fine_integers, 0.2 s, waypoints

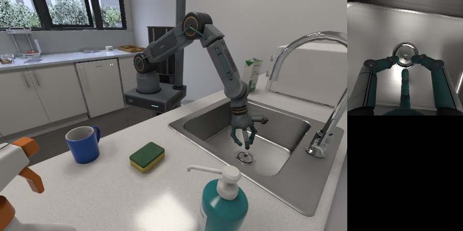R 237 626 75, 10 35 -93, 70 -69 -18, 32, tips 0 -24 146, 21 12 147, -21 12 146. Camera 895 571 542, -79 -37 -49, -42 91 1
23742,62587,7507,-26287,-10608,-3260,3207,0,-2411,14642,2092,1156,14665,-2081,1213,14647

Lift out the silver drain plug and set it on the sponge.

23879,62942,6705,-26290,-10597,-3258,3225,0,-2418,14641,2097,1169,14660,-2020,1157,14640
